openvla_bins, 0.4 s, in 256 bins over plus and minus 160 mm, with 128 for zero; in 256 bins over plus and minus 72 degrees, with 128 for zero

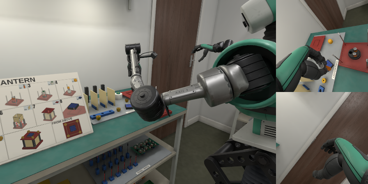R 441 -271 1187, -43 56 71, -46 -81 37, 71, tips 15 4 125, 21 90 125, 4 90 125, -12 90 122, -27 91 109. L -7 -46 890, -4 95 30, -10 29 -95, 6, tips 16 -36 125, 24 -57 125, 7 -57 126, -10 -43 56, -22 -42 51. Base. Camera 416, 4 -95 -30

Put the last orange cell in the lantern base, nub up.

128 128 128 128 128 128 190 128 128 128 128 128 128 128 128 128 128 128 128 128 128 128 182 128 148 127 152 135 0 128 128 128 128 128 128 128 128 128 128 128 128 128 128 128 128 128 128
